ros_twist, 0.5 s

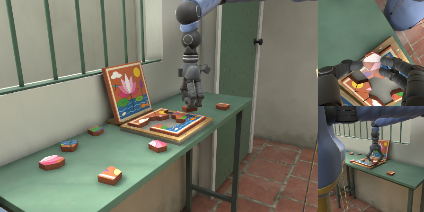R 543 -377 861, 1 1 -100, -15 99 1, 40, tips 0 -31 159, 15 32 160, -15 31 160. Base. Camera 753 712 1189, -7 -96 -28, -100 8 -2

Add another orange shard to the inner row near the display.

twist: {linear: {x: 0.230, y: 0.079, z: -0.001}, angular: {x: -0.01, y: 0.01, z: 0.63}}
gripper: {position: 0.026}
thumb: {thumb_x: 0.000, thumb_y: 0.000, thumb_z: 0.000}
index: {index_x: 0.000, index_y: 0.000, index_z: 0.000}
middle: {middle_x: 0.000, middle_y: 0.000, middle_z: 0.000}
cmd_vel: {linear: {x: 0.000, y: 0.000}, angular: {z: -0.002}}
